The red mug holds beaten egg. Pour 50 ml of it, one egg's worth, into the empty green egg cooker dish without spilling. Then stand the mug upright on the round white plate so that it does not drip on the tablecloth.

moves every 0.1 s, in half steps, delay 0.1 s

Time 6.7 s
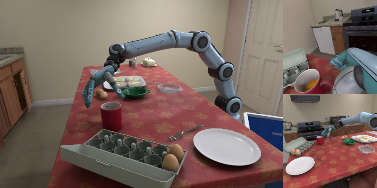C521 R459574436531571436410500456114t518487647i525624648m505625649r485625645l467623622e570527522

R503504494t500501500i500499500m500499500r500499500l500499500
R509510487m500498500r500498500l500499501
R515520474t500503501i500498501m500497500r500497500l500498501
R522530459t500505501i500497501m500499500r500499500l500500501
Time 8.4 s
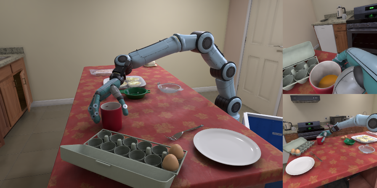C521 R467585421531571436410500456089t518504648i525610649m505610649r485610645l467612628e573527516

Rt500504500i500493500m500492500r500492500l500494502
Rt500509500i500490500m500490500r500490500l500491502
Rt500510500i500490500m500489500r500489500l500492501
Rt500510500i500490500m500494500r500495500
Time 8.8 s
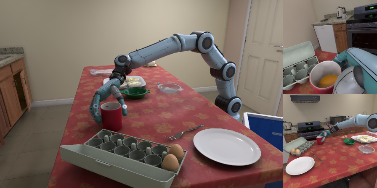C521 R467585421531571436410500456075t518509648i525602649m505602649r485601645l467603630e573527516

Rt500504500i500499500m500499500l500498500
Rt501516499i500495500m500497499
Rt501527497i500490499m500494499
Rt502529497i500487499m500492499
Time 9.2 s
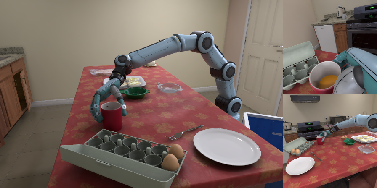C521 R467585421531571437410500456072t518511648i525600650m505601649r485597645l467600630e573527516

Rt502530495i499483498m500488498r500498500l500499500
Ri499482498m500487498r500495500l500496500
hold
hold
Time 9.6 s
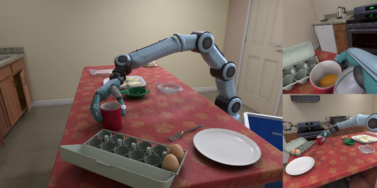C521 R467585421531571437410500456070t518512648i525600649m505601649r485596645l467597630e573527516

hold
R500492502
R501482506
R502462516
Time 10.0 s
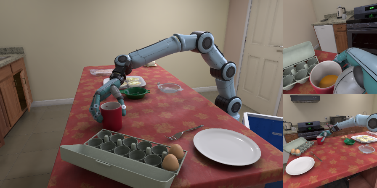C521 R467585421531571437410500456070t518512648i525600649m504601649r485596645l467596630e573527516

R505440528
R507422549502500502500
R512414571508500503500
R517424599519500504500
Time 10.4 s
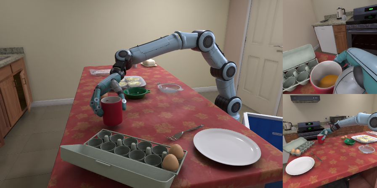C521 R468576426531571437410500456070t518512648i525600649m504601649r485596645l467596630e577524520

R523442620531498505500
R527462638541500508500
R530478644547500509500
R532486647549500509500t500530496r500496499
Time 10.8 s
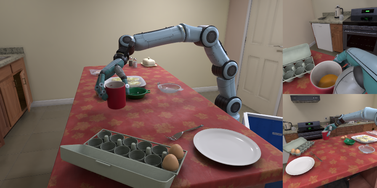C521 R471568444529581448410504456070t518512648i525600649m504601649r485596645l467596630e585518526

R532490647551500509500
R530494648551498509500
R532496647551498509500
R530500646551498509500
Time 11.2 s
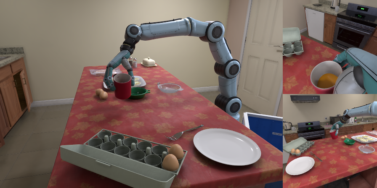C521 R476568468524592471410511459070t517512648i525599649m504601649r485595644l467596630e593514531

R530502648551500509500
R530504646551500509500
R530506644551500509500
R527508634545498509500
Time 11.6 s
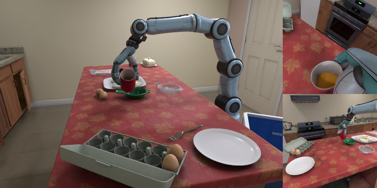C521 R480569492520598495409517463070t517512648i525599649m504601649r485595644l467596630e602511535

R523508620537498506500
R519506603527498505500
R513504585
R511502561510500501500
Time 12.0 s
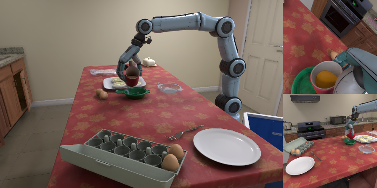C521 R483570511516598513408520466070t517512648i525599649m504601649r485595644l467596630e608509538

R507500544
R505502524504500500500
hold
hold
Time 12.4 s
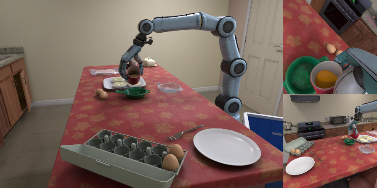C521 R484570518516597516408521466070t517512648i525599649m504601649r485595644l467596630e609509539

hold
R500496500
hold
hold
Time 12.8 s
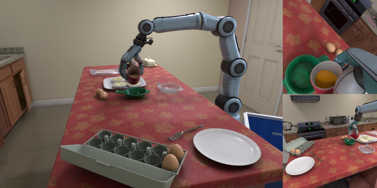C521 R485571518516597517408521466070t517512648i525599649m504601649r485595644l467596630e609509539

hold
R500498498504500502500
R500500496510500503500
R501504494523500506500
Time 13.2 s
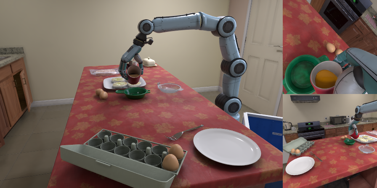C521 R484570518516597517408521466070t517512648i525599649m504601649r485595644l467596630e609509539

R503506490533498506500
R504508485543498509500
R504510483549498511500
R504512481552498512500
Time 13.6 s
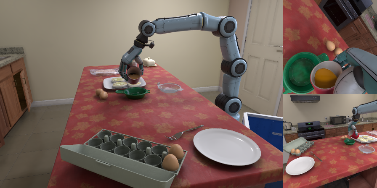C521 R485572517512593534408523470070t517512648i525599649m504601649r485595644l467596630e610509536

R504516481553498510500
R504518481549500511500
R502520482545500509500
R502514486535500506500
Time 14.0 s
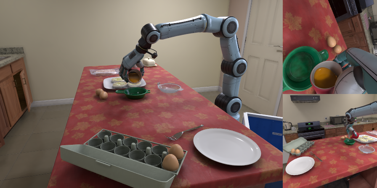C521 R485574516507581558406525476070t518512648i525599649m505601649r485595644l467596630e609510532

R501508490525500505500
R501504494
hold
hold
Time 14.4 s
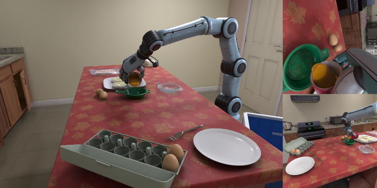C521 R485575515505573568405525479070t518512648i525599649m505601649r485595644l467596630e608511531

hold
hold
hold
hold
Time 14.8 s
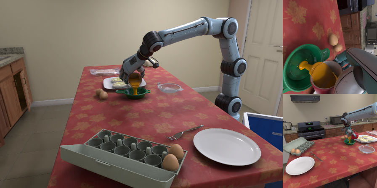C521 R485575515505573568405525480070t518512648i525599649m505601649r485595644l467596630e608511530

hold
hold
hold
hold
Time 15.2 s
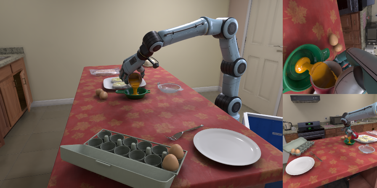C521 R485575515505573568405525480070t518512648i525599649m505601649r485595644l467596630e608511530

hold
hold
hold
hold
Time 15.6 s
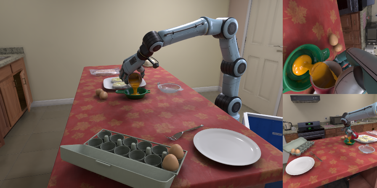C521 R485575515505573568405525480070t518512648i525599649m505601649r485595644l467596630e608511530

hold
hold
hold
hold
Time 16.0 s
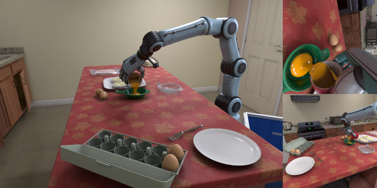C521 R485575515505573568405525480070t518512648i525599649m505601649r485595644l467596630e608511530

hold
hold
hold
R500498500498500498500
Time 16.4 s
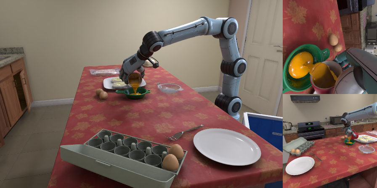C521 R485575515505573568405525480070t518512648i525599649m505601649r485595644l467596630e608511530

R499492506486500498500
R497484512471500493500
R498476516459500492500
R496472519451500491500
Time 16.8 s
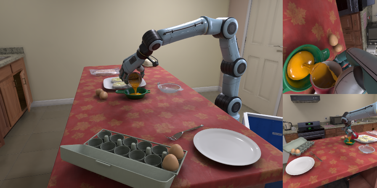C521 R485575515507578562406526478070t518512648i525599649m505601649r485595644l467596630e608510532

R496472517447500492500
R496474519447500492500
R498480516447500490500
R498482514447500492500
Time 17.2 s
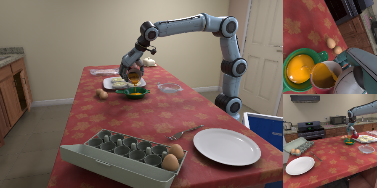C521 R485572517511592538407524471070t518512648i525599649m505601649r485595644l467596630e610509536

R497486512453500491500
R497488508461500494500t501530496m501488498r502497500
R499492506475500495500
hold
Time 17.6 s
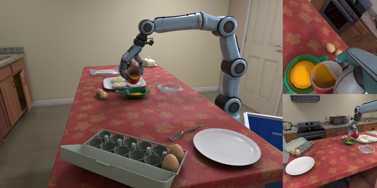C521 R484570518515598515409520465070t518512648i525599649m505601649r485595644l467596630e609509539

hold
hold
hold
hold
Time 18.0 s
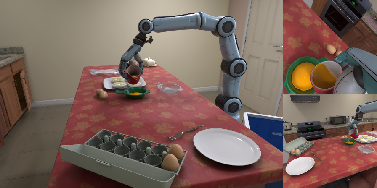C521 R484570518516598511409520464070t518512648i525599649m505601649r486595645l467596630e609509539

hold
R500498500496500500500
R500498502492500499500
R500498504481500496500
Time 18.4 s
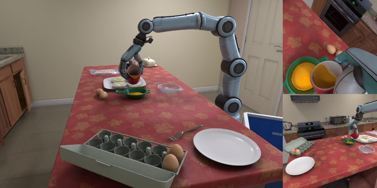C521 R484570518516598511409519464070t518512648i525599649m505601649r486595645l467596630e609509540

R498496504471500495500
R498496504461500492500t502530496i498484499r500497500
R499496506455500491500
R498500504451500491500
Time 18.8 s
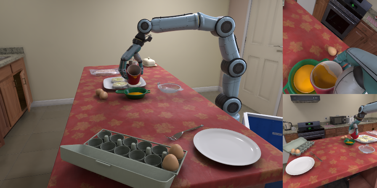C521 R484570518519598499409517462070t518512648i525599649m505601649r486595645l467596630e608509541

R500502502447500490500
R500506500447502490500
R502508498447502490500
R505510489447502490500
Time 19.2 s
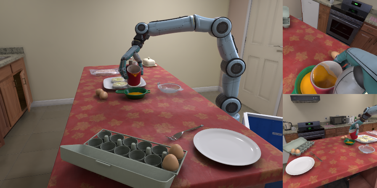C521 R485570517525592469410510458070t518512648i524599649m505601649r485595645l467596630e604510545

R514510478447500490500
R527504455447498490500
R541498433449496489500
R556490405457492491500
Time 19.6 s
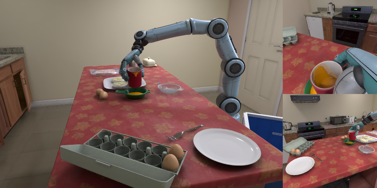C521 R487571511530578445411503455070t518512648i524599649m505601649r485595645l467596630e603512546

R564484388465490492500
R573482375477484492500
R577482371485480496500
R578486367494476497500
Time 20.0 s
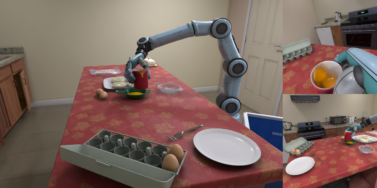C521 R497569494537566434413498450070t518512648i524599649m505601649r485595645l467596630e608511543

R578490365498476498500
R578496365500476500500
R580498365500476500500
R580500365500476500500
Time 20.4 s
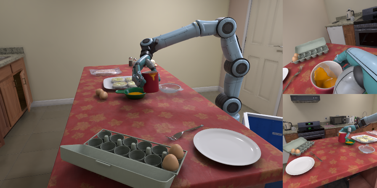C521 R510567473545564438420498439070t518512648i524599649m505601649r485595645l467596630e612510540

R580500365500476500500
R580500365500476500500
R580500365500474500500
R580500365502474502500
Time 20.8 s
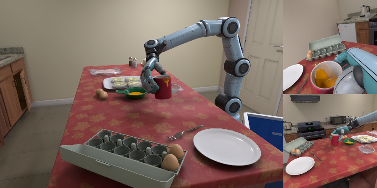C521 R523568453553564445429498430070t518512648i524599649m505601649r485595645l467596630e613510536

R580500363504476504500
R580500363507476505500
R580500363507476507500
R579502361509476507500
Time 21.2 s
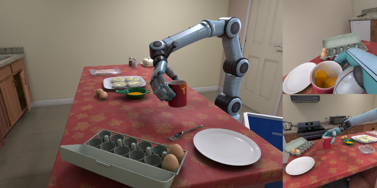C521 R535568432559566454439499420070t518512648i524599649m505601649r485595645l467596630e612511531

R579500361509476509500
R579502361509476509500
R580504363507476509500
R578510369507480509500
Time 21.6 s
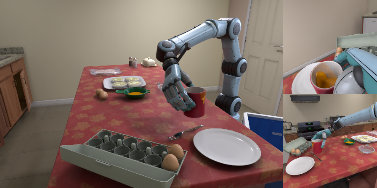C521 R547569412562571465451500413070t518512648i524599649m505601649r485595645l467596630e609512523

R573520377505484508500
R565530394503488506500
R553540412
R541544435500496502500
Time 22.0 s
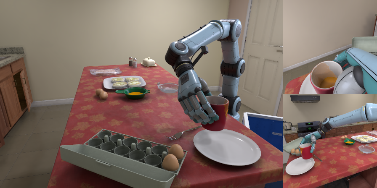C521 R558572394562574473459501409070t518512648i524599649m505601649r485595645l467596630e607514514

R529544453
R519536470
R510526483
R507514491
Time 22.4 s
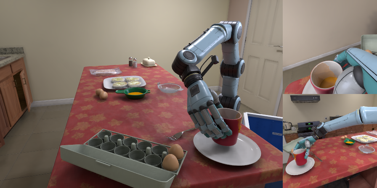C521 R563579386562574474460501408070t518512648i524599649m505601649r485595645l467596630e606516511

Rt501530496i500483499r500496499
hold
hold
hold
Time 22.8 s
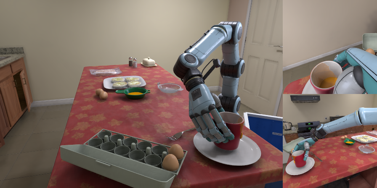C521 R564580385562574474460501408070t518512648i525599650m505600649r485595644l467596630e606516510

hold
hold
hold
R500504500
